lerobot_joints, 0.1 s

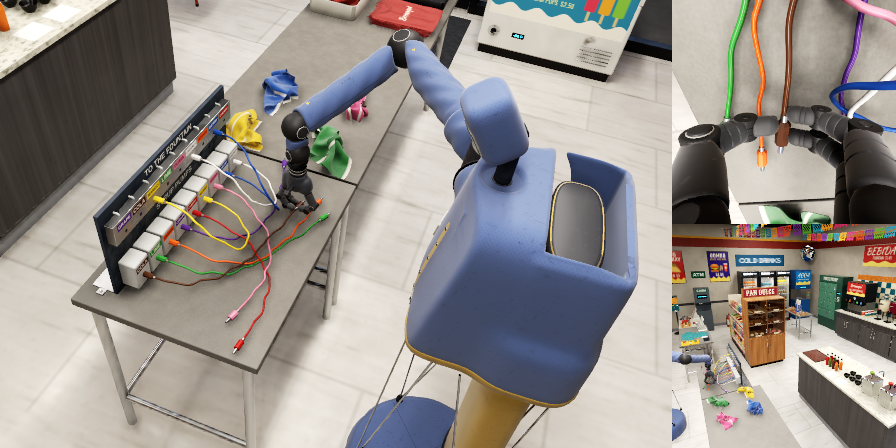R joints 95 57 -119 111 -68 -8 154, 649 -414 33, -1 -6 -100, 98 -20 1, 8, tips 0 -17 157, 15 12 159, -15 15 159. Torso joints 760. Base. Camera 150 1082 1547, 16 -69 -71, -95 -30 8
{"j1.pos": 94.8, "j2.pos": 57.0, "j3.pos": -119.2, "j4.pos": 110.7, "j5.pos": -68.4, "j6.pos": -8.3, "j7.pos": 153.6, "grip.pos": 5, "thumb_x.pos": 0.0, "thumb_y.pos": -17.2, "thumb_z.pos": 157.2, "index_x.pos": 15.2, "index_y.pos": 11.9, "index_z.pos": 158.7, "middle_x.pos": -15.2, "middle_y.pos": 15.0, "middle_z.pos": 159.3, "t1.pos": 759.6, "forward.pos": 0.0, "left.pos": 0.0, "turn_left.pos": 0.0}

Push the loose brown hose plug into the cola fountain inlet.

{"j1.pos": 95.7, "j2.pos": 59.8, "j3.pos": -118.5, "j4.pos": 112.5, "j5.pos": -68.4, "j6.pos": -7.4, "j7.pos": 152.5, "grip.pos": 0, "thumb_x.pos": 0.0, "thumb_y.pos": 5.4, "thumb_z.pos": 141.4, "index_x.pos": 15.2, "index_y.pos": -6.9, "index_z.pos": 147.5, "middle_x.pos": -15.2, "middle_y.pos": -5.0, "middle_z.pos": 147.7, "t1.pos": 759.6, "forward.pos": 0.0, "left.pos": 0.0, "turn_left.pos": 0.0}
